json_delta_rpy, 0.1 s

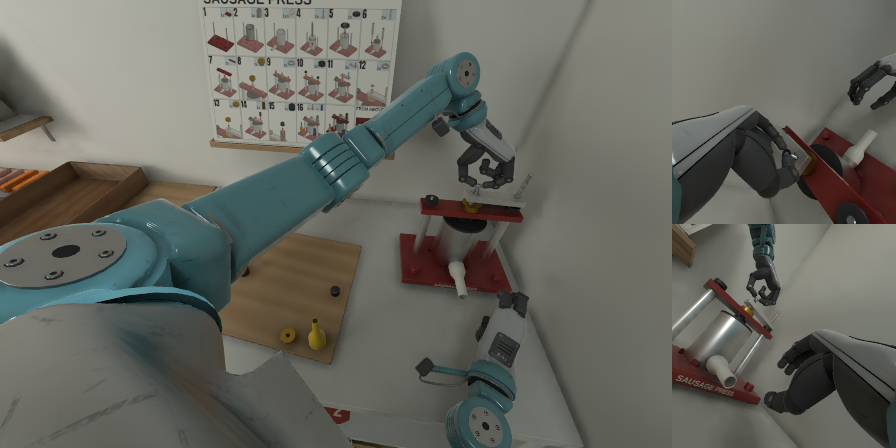R 518 54 84, 81 24 -54, 56 -1 83, 40, tips 15 19 124, 21 74 125, 4 74 125. L 645 204 230, 2 -1 -100, -47 88 -2, 4, tips 18 -33 107, 18 -58 108, 6 -45 65. Base. Head 47 42. Camera 110 62 553, 50 54 -67, 74 -68 0

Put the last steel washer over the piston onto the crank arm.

{"left": {"position": {"x": -0.6, "y": -0.1, "z": -3.3}, "rotation": {"roll": 0.0, "pitch": 0.4, "yaw": 0.0}, "grip": 0.00}}
